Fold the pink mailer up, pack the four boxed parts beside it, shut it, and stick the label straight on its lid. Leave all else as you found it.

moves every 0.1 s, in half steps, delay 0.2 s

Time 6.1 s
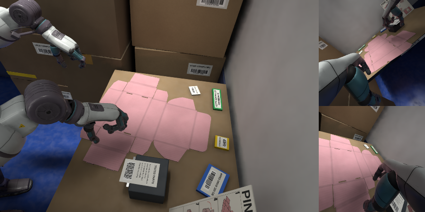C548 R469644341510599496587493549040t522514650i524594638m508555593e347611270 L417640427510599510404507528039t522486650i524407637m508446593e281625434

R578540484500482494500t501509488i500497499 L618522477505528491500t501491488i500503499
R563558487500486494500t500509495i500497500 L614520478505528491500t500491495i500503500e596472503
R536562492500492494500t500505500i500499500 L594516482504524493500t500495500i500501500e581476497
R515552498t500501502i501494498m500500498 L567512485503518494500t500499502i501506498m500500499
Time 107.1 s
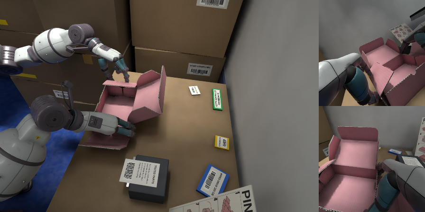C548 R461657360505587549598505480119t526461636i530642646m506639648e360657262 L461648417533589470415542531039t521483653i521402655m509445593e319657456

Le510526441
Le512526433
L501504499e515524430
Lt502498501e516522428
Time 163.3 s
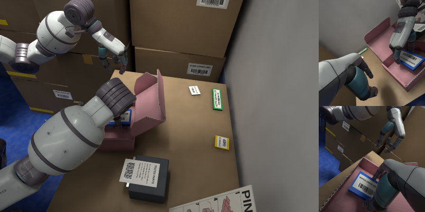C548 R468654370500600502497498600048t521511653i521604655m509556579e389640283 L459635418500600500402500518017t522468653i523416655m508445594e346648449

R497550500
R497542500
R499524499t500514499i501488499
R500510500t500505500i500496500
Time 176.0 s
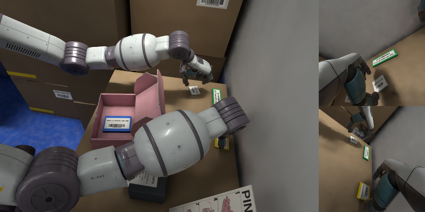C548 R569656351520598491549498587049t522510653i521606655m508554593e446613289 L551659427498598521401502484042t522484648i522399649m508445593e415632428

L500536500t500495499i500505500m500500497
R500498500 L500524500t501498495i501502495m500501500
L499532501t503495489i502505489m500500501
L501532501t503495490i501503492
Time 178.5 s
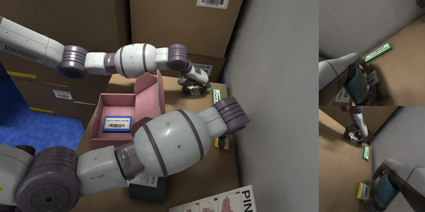C548 R569656351519598491549498587049t522510653i521606655m508554593e446613289 L551670427498598521401502484023t524471633i525411635m509445579e414634426

L497388500
L481382497500502500500
L460394494500506500500
L426428490500510503500
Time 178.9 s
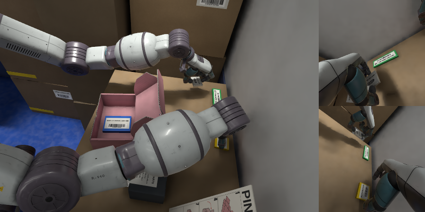C548 R569655351519598491549498587049t522510653i521606655m508554593e446613289 L550649427499598521401503485023t524472633i525411635m509445579e416630429

L399460487500514503500e443538546
L382486485500518503500e423550550
L379494485500518503500e419548546
L377500484499518504500
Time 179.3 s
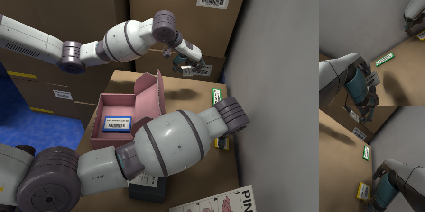C548 R569656351519598491549498587049t522510653i521606655m508554593e446613289 L530638424502598522400503495023t524472633i525411635m509445579e405637438

L377502481499516504500
L377502481499516504500
L377500484499518504500
L377500484499518504500
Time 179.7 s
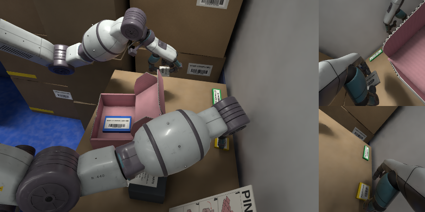C548 R569656351519598492549498587049t522510653i521606655m508554593e446613290 L505638420505598521400503507023t524472633i525411635m509445579e387646446

L379500483497518503500
L381502474499518504500
L386502462500518503500
L411502434500520503500
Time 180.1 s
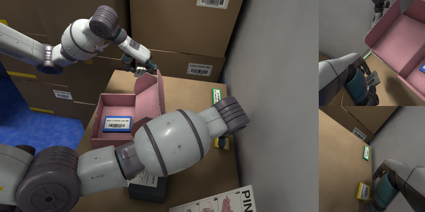C548 R569656351519598492549498587049t522510653i521606655m508554593e446613290 L479637416507598520402503520023t524472633i525411635m509445579e369652453

L438502407499520504500
L467504387499520504500
L485504379500520503500
L493504376499518501500
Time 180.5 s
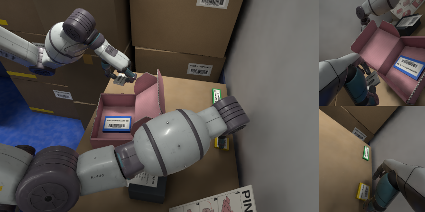C548 R569655351519598491549498587049t522510653i521606655m508554593e446613290 L465638399510598519406502534023t524472633i525411635m509445579e364655450

L495510383499516501500
L496540405499514501500
L496572435499510501500
L497580468
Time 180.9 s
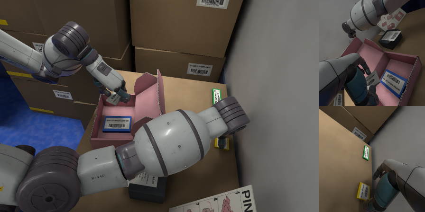C548 R569656351519598491549498587049t522510653i521606655m508554593e446613290 L464641375511598519411501545023t524472633i525411635m509445579e372658439

L498566490
L499538501
hold
hold
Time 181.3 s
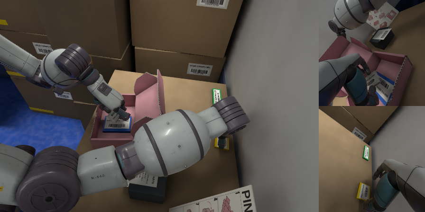C548 R569656351519598491549498587049t522510653i521606655m508554593e446613290 L464655370511598518412501547023t524472633i525411635m509445579e364662437

L500500500
R500502500 L500502500t501494499i500506499
R500512500 L500514500t501491498i501508498
R500526500 L500526500t501492498i501507498
R500542500 L500544500t501494499i501505499m500499499
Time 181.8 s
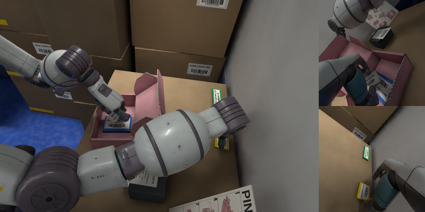C548 R569656351519598491549498587049t522510653i521606655m508554593e446613290 L464655370511598518412502547023t524472633i525412635m509445579e363662438

R500550500t500502500i500498500 L500552500t501496499i501504499
R499542501 L500542500t501495499
R500524503500500500500t500507500i501494500m500500498 L500524500t500497499i500503499
R500510500t500503500i500498500m500501500 L500510500t500499500i500501500
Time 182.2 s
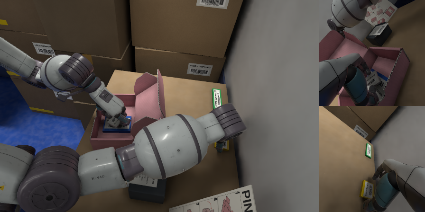C548 R569665351519598491549498587048t522511653i521605655m508554593e445615291 L464664370511598518412501547023t525471633i525412635m509444578e358663438

Rt500505500i500496500m500500501 L500504500t499500500i500499500
Rt501505500m500500501 Lt500501500
Ri500496500 Lt500501500
Rt501512500i501490500m500500496 Lt500502500i500499500
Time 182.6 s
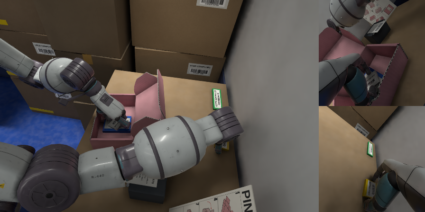C548 R569666351519598491549499587046t521512653i521601655m508554593e445614292 L464666370511598518412502547025t524472633i525410635m509444578e357663438

Rt502518499i502484499 Lt500504500i499497500
Rt502519498i502483498m500500496 Lt499506504i498494505m500501504
Rt502516498m500500496 Li499496504m500501507
Rt501508499i500495499m500500496 Li499496504m500500507
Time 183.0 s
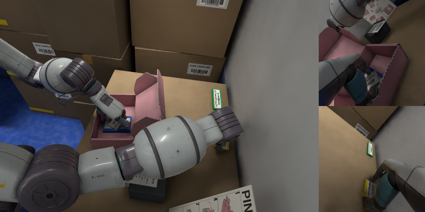C548 R569666351519598491549499587034t521519653i522592654m509554589e445614292 L464666370511598518412502547030t524477635i524408636m509444579e357664438

Rt501503500i500499500m500500496 Lt498501501m500500508
Ri500499500m500500496 Lt498501501m500500507
Rt501504500i500497500m500500499 Li499496502m500501506
Rt502510499i501492499m500500501 L501502501t499501501
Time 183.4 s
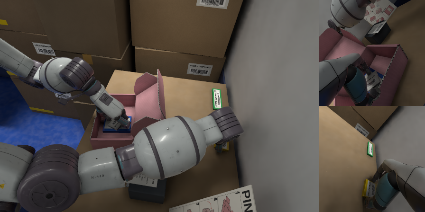C548 R569666351519598491549499587034t520519653i522593654m509555584e445614292 L464665370512598517412502547032t522478637i524406639m509445590e357663438

Rt502516498i502486498m500501500 L501492501t500501501
Rt502518498i502485498m500501497 L504470501t501500500
Rt502519498i502484498 L504442501t502500499i500500499
Rm500500497 L503410505i500502499
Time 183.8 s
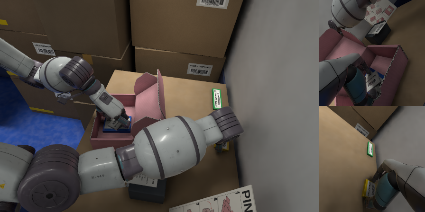C548 R569666351519598491549498587034t520520653i522591654m509555583e445615292 L464662371512598518412502547034t522479638i523403641m509446593e358663438

Ri502484497m500500498 L501388517
Rt502519497 L500400554499498501500i500501499
L501430592497494503500t499502504i499499503
L500466620495492503500t498503507i498496507
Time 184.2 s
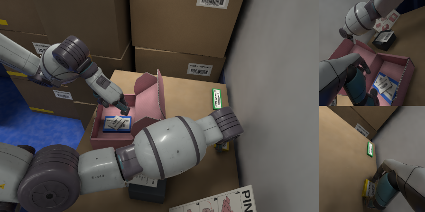C548 R569666351519598491549498587033t521520653i522591655m509556579e445614292 L464642375512598517412502547033t524479637i523405639m509446593e370659440

L500488632495492503500i499497506e451482566
L500500635496492502500e441484566
L507500630496492502500e447480560
L532502617496490502500t500501501e477478544
